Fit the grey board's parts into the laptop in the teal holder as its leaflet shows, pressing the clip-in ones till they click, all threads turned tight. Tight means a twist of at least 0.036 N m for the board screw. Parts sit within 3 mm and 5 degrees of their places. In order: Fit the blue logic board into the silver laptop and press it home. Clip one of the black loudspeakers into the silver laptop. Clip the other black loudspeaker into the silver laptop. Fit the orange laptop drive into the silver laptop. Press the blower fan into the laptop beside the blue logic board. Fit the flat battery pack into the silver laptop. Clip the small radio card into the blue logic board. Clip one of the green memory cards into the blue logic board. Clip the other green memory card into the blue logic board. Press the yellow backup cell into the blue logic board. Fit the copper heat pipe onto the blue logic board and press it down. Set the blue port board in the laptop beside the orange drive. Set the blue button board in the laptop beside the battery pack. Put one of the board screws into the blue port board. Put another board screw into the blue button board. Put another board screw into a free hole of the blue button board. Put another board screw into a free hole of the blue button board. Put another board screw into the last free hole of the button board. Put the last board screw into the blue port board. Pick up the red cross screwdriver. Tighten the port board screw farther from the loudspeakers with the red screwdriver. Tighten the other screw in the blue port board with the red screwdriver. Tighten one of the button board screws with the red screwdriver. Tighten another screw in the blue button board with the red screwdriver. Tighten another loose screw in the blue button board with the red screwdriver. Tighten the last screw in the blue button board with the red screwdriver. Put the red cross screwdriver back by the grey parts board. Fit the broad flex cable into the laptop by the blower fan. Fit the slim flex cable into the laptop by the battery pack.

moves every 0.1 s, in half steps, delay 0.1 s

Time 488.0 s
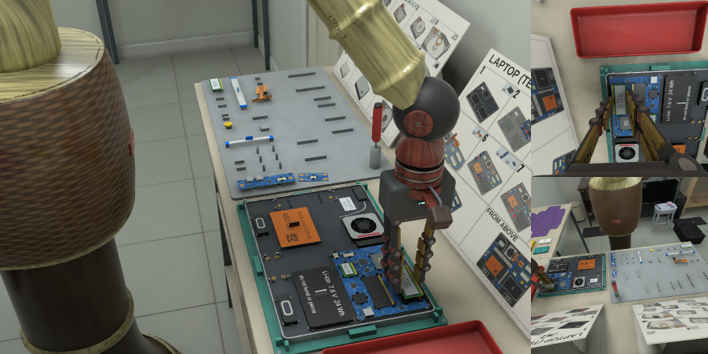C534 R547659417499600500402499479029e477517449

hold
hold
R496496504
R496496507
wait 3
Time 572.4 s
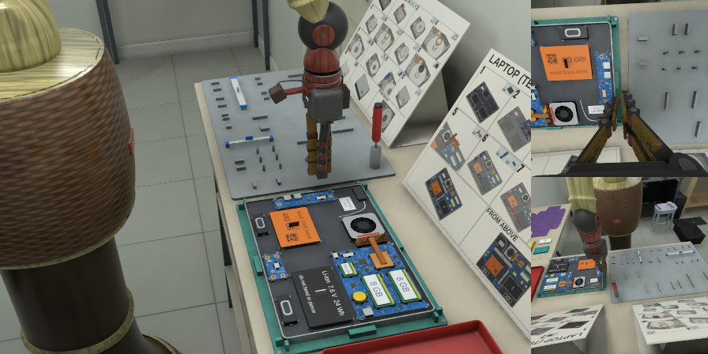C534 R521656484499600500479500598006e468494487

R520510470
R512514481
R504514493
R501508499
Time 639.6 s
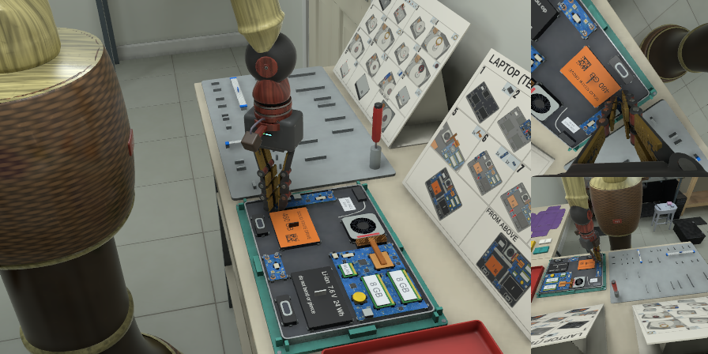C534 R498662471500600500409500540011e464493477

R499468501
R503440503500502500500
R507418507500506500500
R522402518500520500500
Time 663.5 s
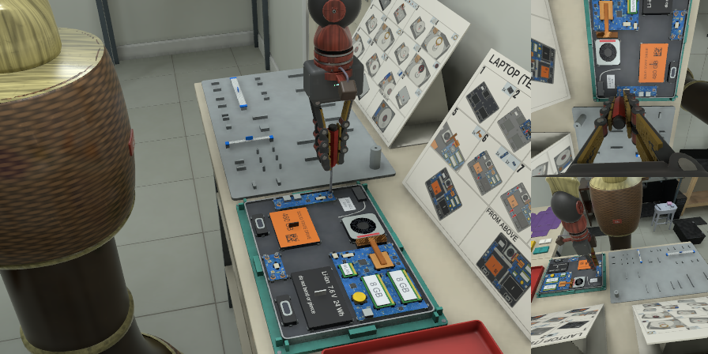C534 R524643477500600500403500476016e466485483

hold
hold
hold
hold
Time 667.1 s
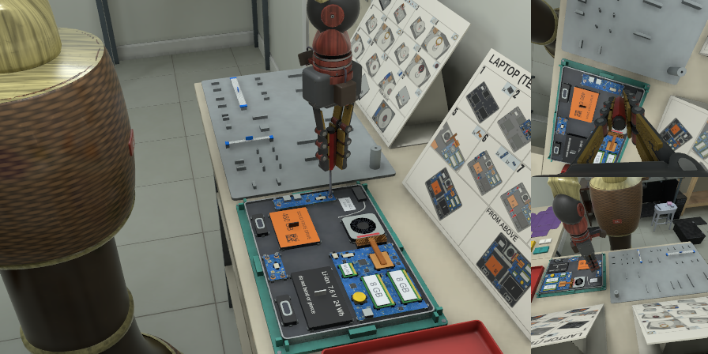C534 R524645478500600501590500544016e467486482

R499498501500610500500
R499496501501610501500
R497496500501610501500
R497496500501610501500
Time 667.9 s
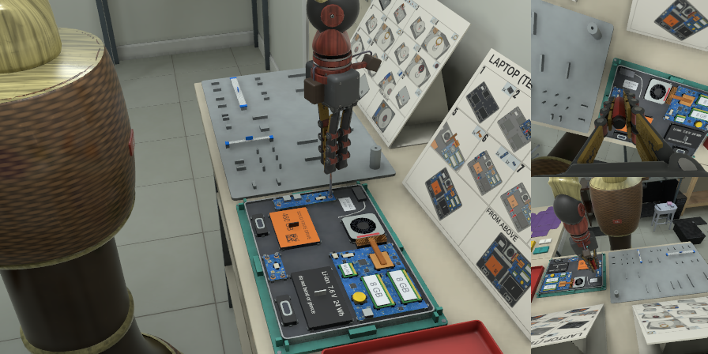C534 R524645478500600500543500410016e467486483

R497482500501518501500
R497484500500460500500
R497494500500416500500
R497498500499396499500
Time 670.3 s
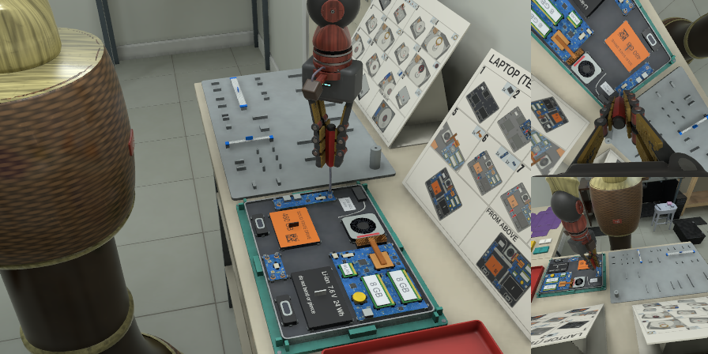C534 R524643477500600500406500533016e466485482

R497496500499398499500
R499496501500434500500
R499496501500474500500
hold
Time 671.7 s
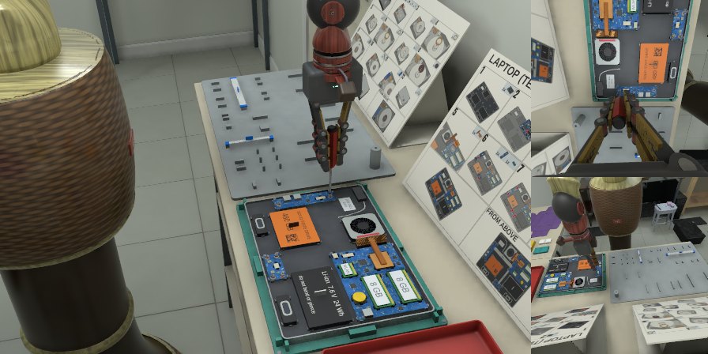C534 R524644478500600500403500475016e466486483

R499500499
R500498497
R500498500
R499498504
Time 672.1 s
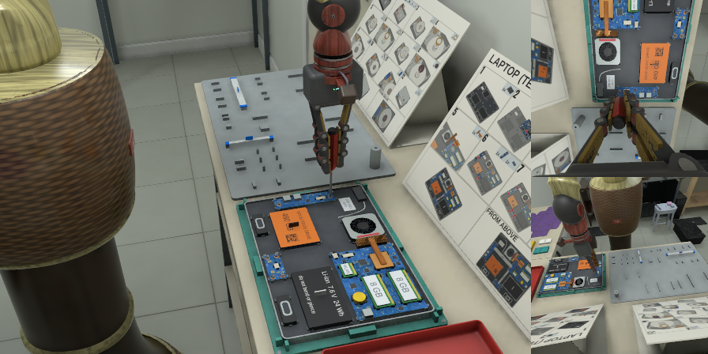C534 R524645477500600500403500475016e467487482

R496498502
R494496500
R496498499
R497500500500508500500
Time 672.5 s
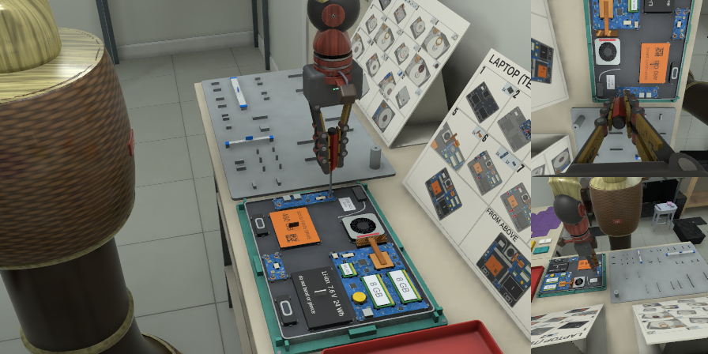C534 R524645478500600500403500475016e467486483

R499500499501544501500
R497498500501584501500
R497498500500606500500
R497498500500610500500
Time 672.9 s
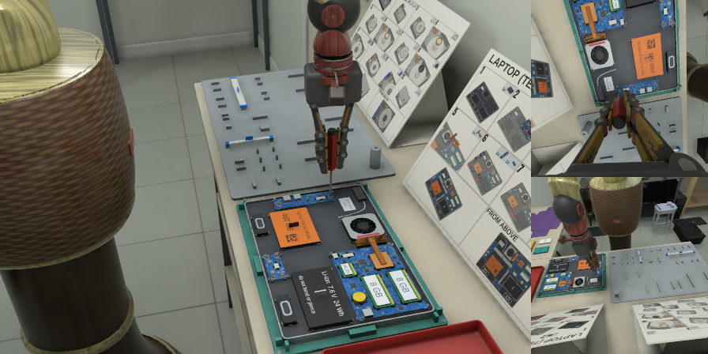C534 R524645477500600500400500505016e467487482

R497498500501610501500
R497498500501610501500
R497498500500608500500
R497498500501608499500
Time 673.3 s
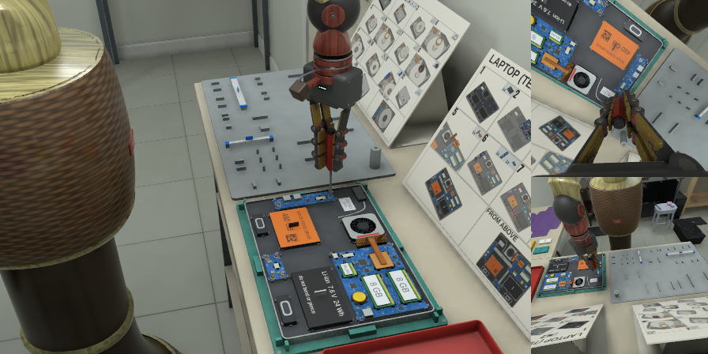C534 R524645477500600500433500574016e467487483

R497498500503610500500
R497498500501610501500
R499498501501610501500
R499498501500610500500
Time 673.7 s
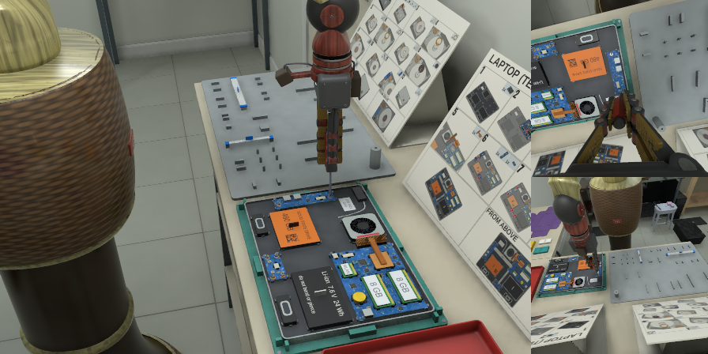C534 R524645478500600500505500600016e467487482

R499498501500610500500
R497498500501610499500
R497498500501610499500
R499498501501610499500
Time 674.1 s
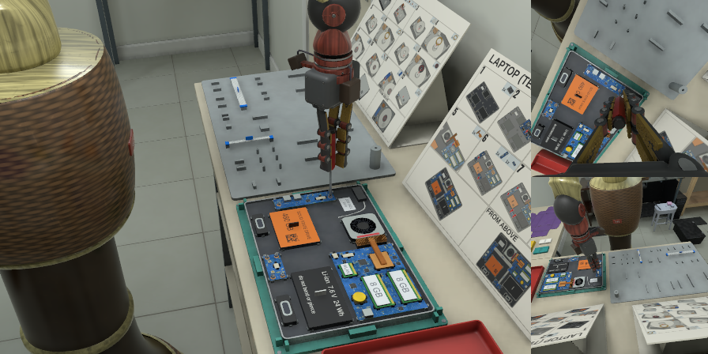C534 R524645478500600500574500567016e467487483

R499498501501610501500
R499498501501610501500
R499498501501610499500
R497498500501610499500
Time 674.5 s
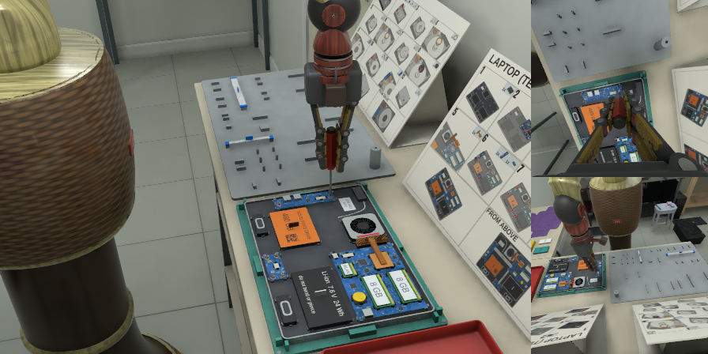C534 R524645478499600500600501495016e467487483

R497498500501610499500
R500498500501610501500
R500498500501608501500
R500496500500602500500
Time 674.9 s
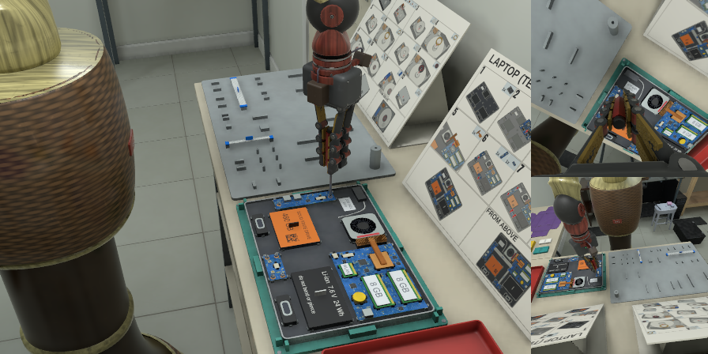C534 R524645478500600500567500425016e467486483

R497490500501566499500
R497484500501520499500
R497484500500460500500
R497492500499416499500
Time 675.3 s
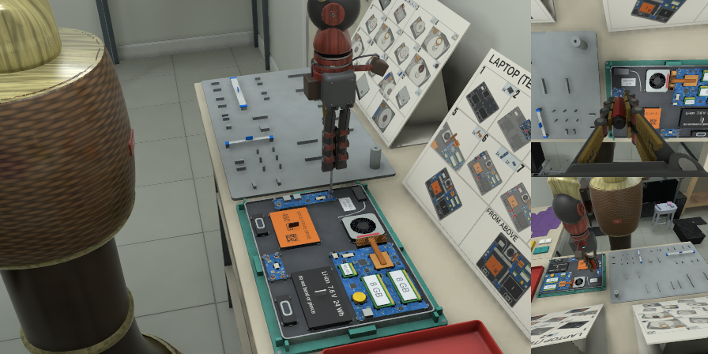C534 R524644478500600501525501403016e467485482

R497498500499394499500
R497498500500392500500
R497496500500392500500
R497496500500392500500
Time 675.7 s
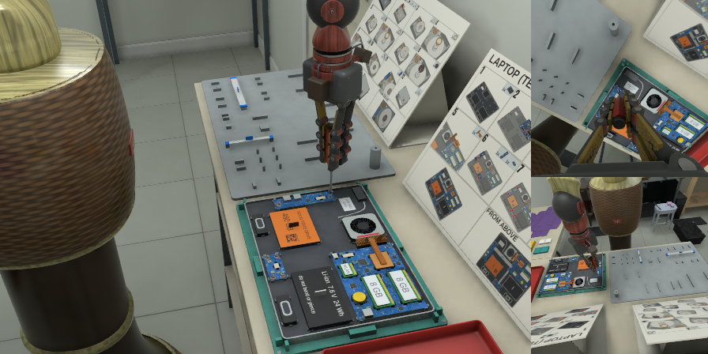C534 R524644478500600500580500440016e466485483

R496496499499390499500
R497496500499390499500
R497496500500390500500
R497498500500390500500
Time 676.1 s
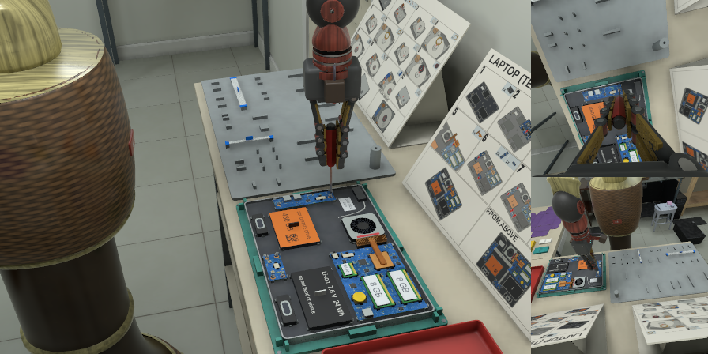C534 R524643478500600500599500514016e466485483

R499498499500390500500
R496496499499392499500
R496496499499392499500
R497496500499390499500
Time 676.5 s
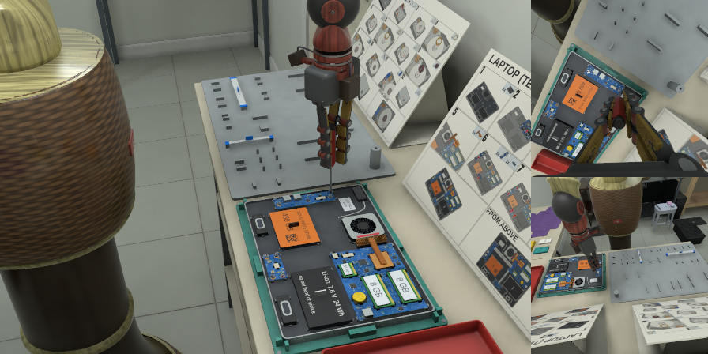C534 R524644478500600500560500580016e466485483

R499496499500390500500
R499496499500390500500
R499498499500390500500
R499498499499390499500
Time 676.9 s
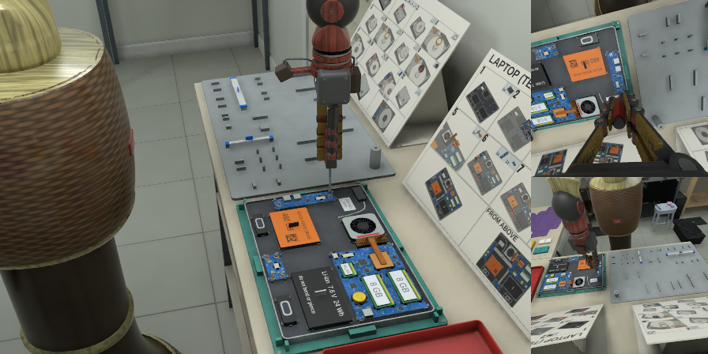C534 R523643478500600500486500599016e466485482

R499496499499392499500
R499496499499392499500
R500496500500390500500
R500496500500390500500
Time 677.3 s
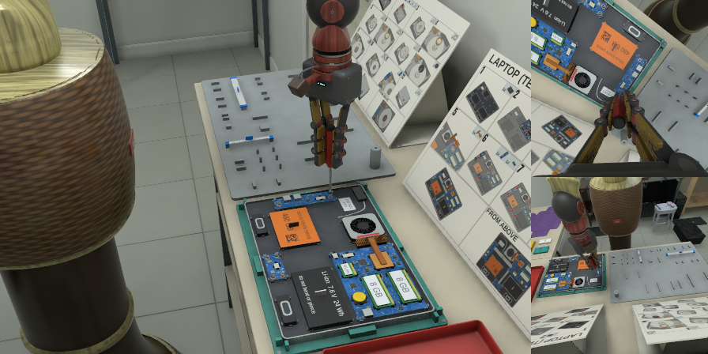C534 R524644477500600500420500561016e466485483

R500496500499390499500
R497496500499398499500
R497496500500434500500
R497496500
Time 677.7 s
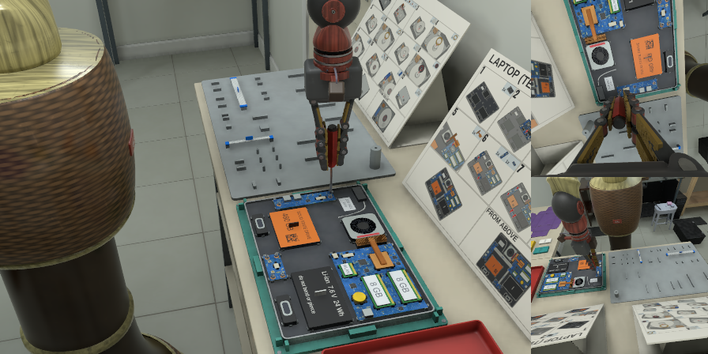C534 R524644477500600500401500488016e466485483

R499498499501496499500
hold
R497496500
hold
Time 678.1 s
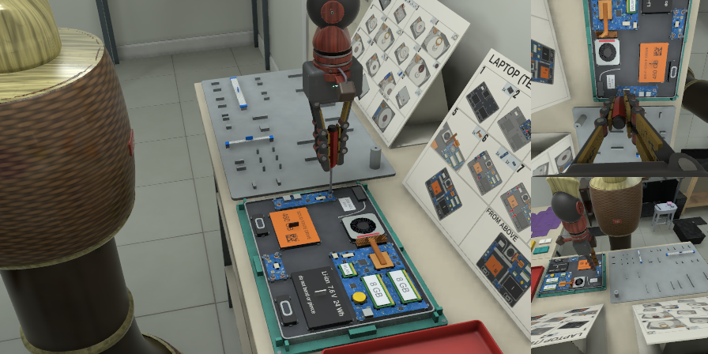C534 R524644477500600500403500476016e466485482

hold
hold
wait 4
R499502499
R499506499
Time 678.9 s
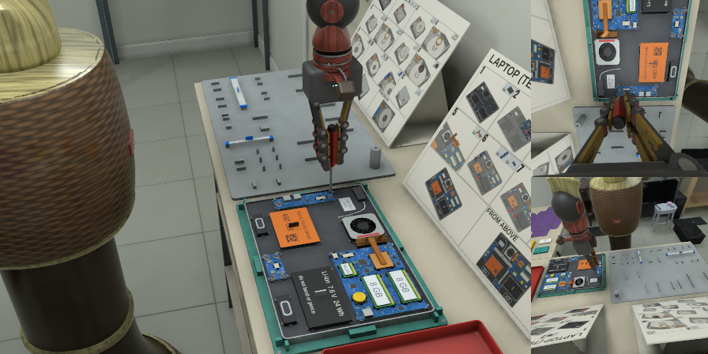C534 R524643478500600500403500477016e466485482

R499506499
R499502499
hold
R499498499
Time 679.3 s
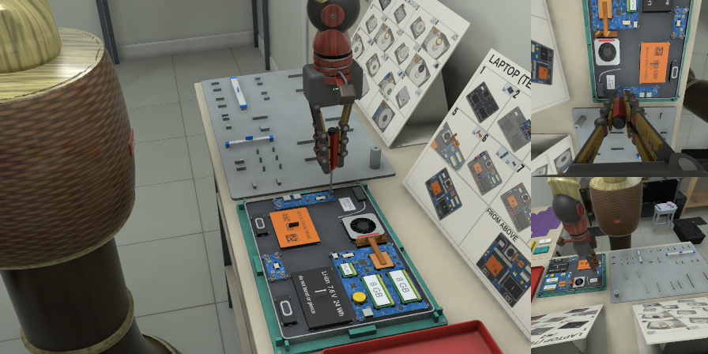C534 R524645477500600501403500477016e467486482

hold
R497498503
R496498502
R494498500
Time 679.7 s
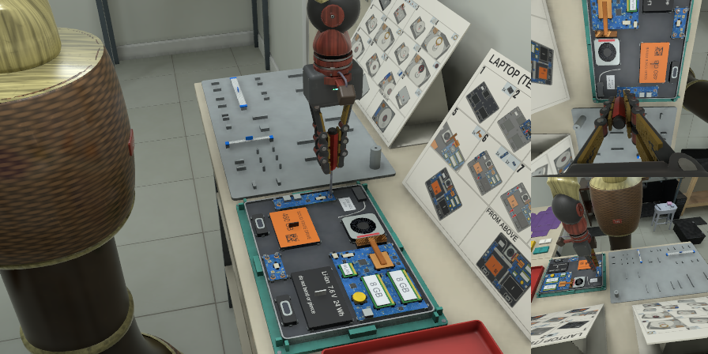C534 R524645477500600501403500477016e467486482

R496498499
R499500499500506500500
R499500499500542503500
R499498499500582503500
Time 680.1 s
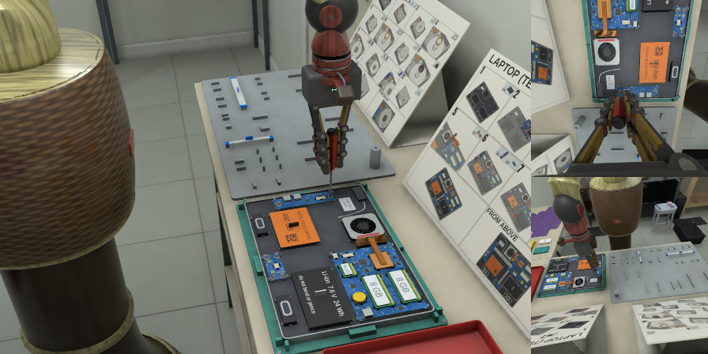C534 R524645477501600500402501478016e467486482

R497498500500606500500
R497498500500610500500
R497498500500610500500
R497498500501610501500
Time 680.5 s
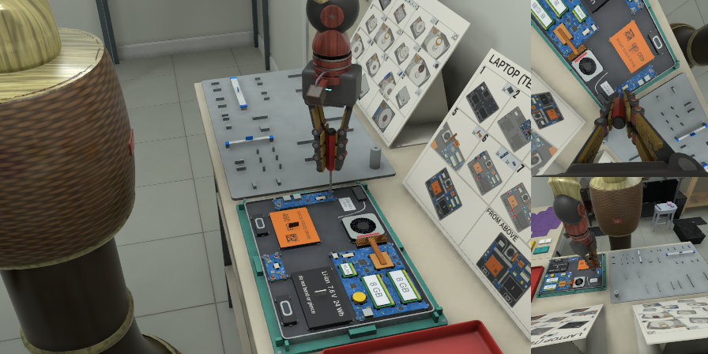C534 R524645477500600500410500543016e467486482

R497498500500610500500
R497498500501610501500
R497498500501610501500
R497498500500610500500
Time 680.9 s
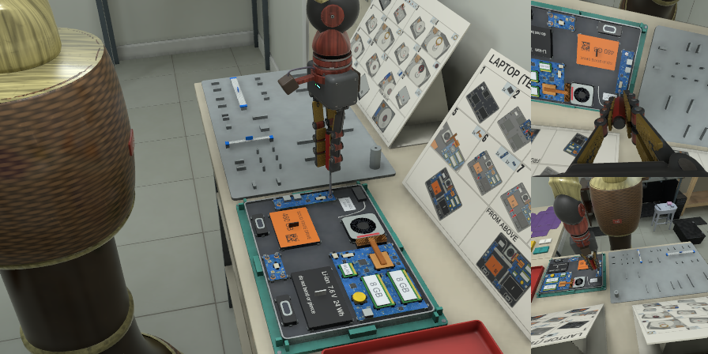C534 R524645478500600500467500594016e467487483

R497498500500608500500
R497498500500608500500
R497498500501610499500
R497498500500610500500
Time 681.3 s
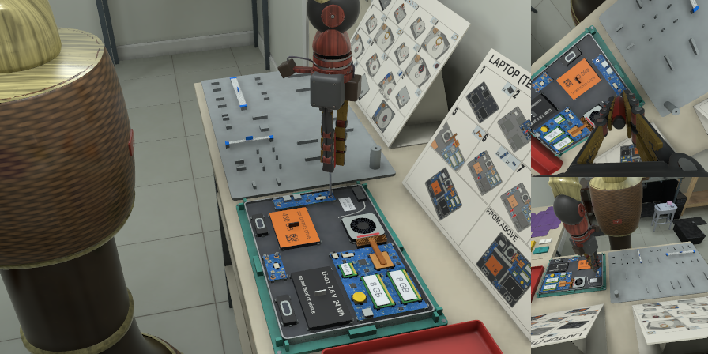C534 R524645478500600500543500590016e467487483

R497498500501610501500
R500498500501610501500
R497498500500610500500
R497498500500608500500
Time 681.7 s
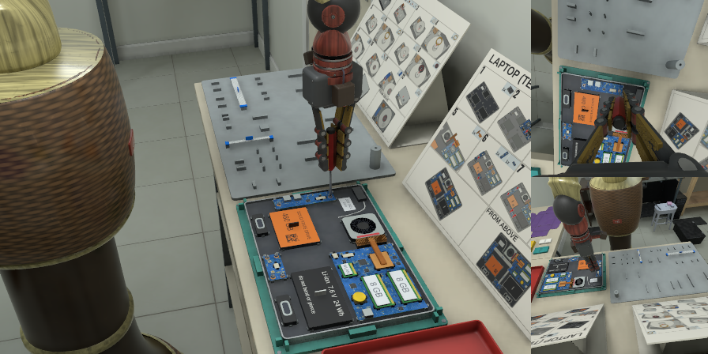C534 R524645478500600500594500533016e467487482

R497498500500608500500
R499498499500610500500
R499498499500610500500
R499498499500610500500
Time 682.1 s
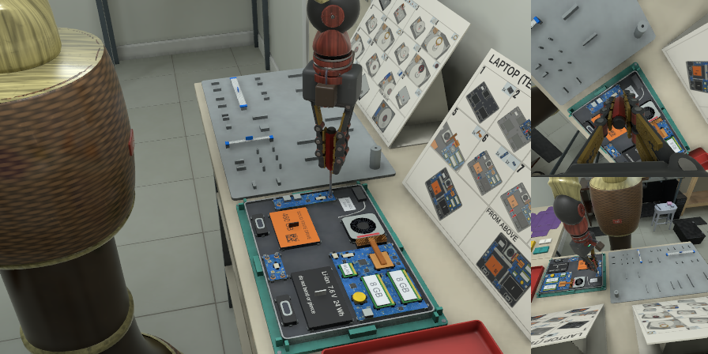C534 R524645478500600500590500457016e467486483

R499498499500610500500
R499496499500602500500
R499490499500566500500
R499484499500518500500
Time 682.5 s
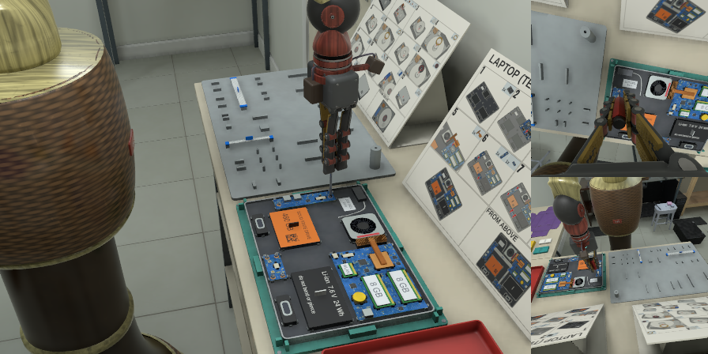C534 R524645478500600500535500406016e467486482

R497484500500460500500
R496492502500416500500
R496496502499394499500
R497498500499392499500
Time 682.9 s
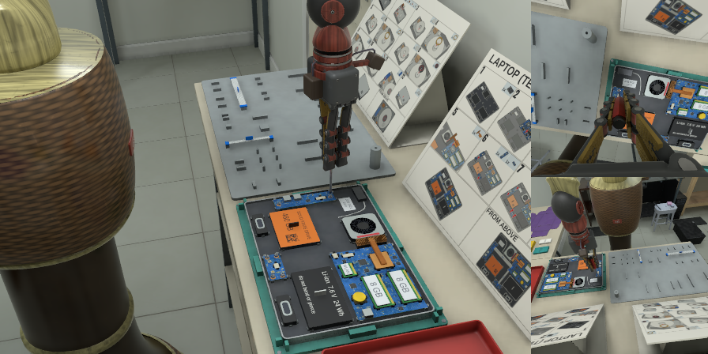C534 R524643478500600500551500414016e466485482

R497496500500392500500
R497496500500392500500
R499496499500390500500
R497498500499390499500
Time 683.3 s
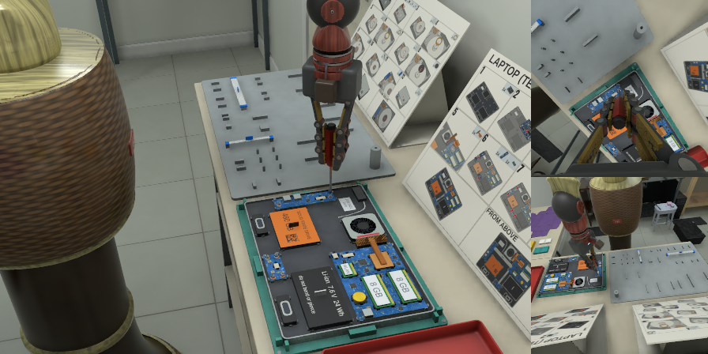C534 R524643478500600500597500475016e466485483

R497498500499390499500
R497496500500392500500
R499496499500392500500
R499496499500390500500
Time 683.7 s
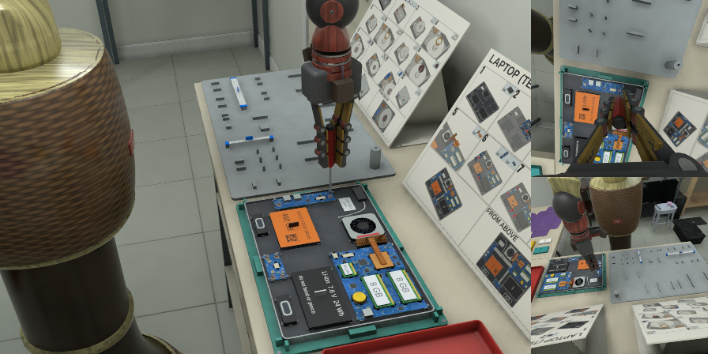C534 R523644478500600500586500551016e466485483

R496498499499390499500
R497496497499390499500
R497496500499390499500
R499496499500390500500
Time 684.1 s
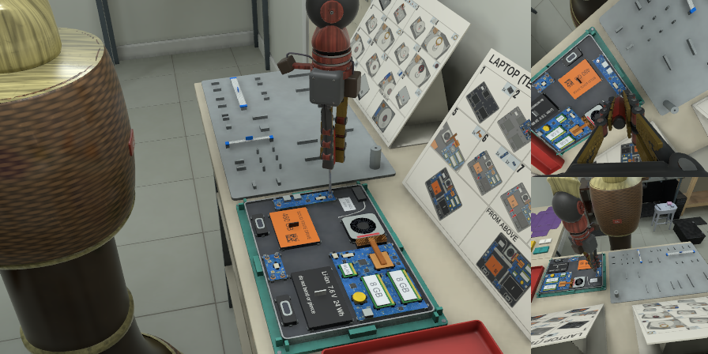C534 R523644478500600500525500597016e466485483

R499496499500392500500
R499496499500392500500
R499496499499390499500
R499498499499390499500
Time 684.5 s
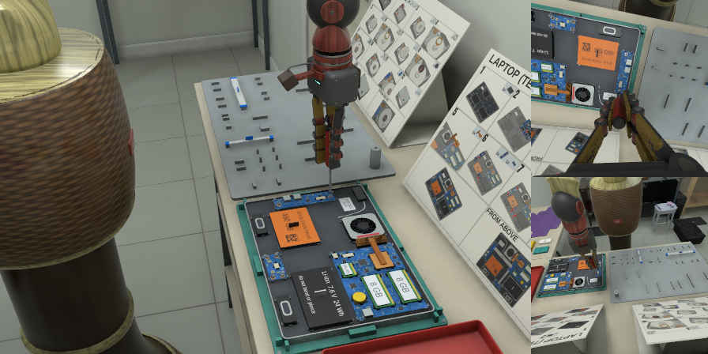C534 R524643477500600500450500586016e466485482

R499496501499390499500
R499496501500390500500
R500496500500390500500
R499498499500398500500
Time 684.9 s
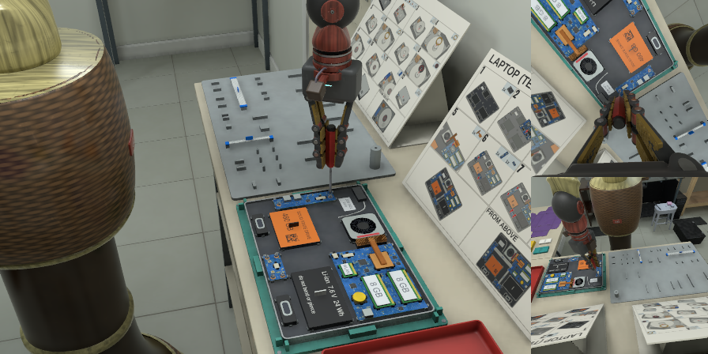C534 R524643477500600500403500525016e466485483

R499496499499434499500
R497496500
R497496500501496499500
hold
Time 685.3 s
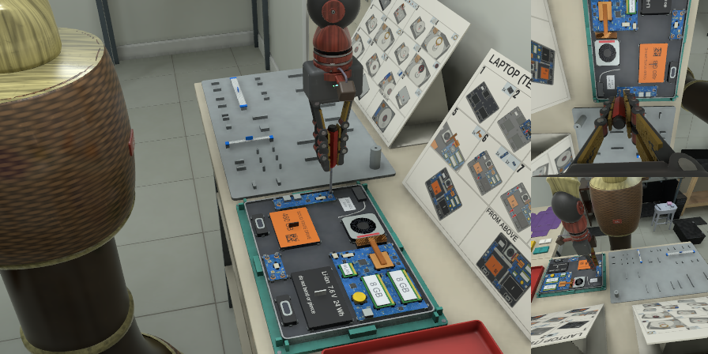C534 R524643477500600500403500476016e466485483

hold
hold
hold
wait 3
R499502501
